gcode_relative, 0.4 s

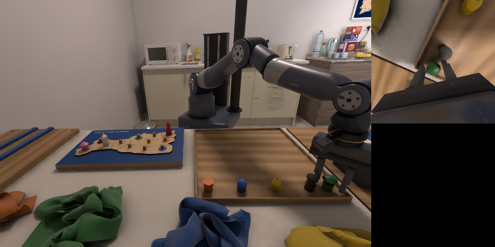R 452 531 829, 0 0 -100, -32 -95 0, 43. Base. Camera 944 394 1170, -80 -45 -40, -47 88 -4

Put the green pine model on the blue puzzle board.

G91 G1 X0.2 Y-0.1 Z-0.4 A-0.1 B0.1 C0.0 S0.0
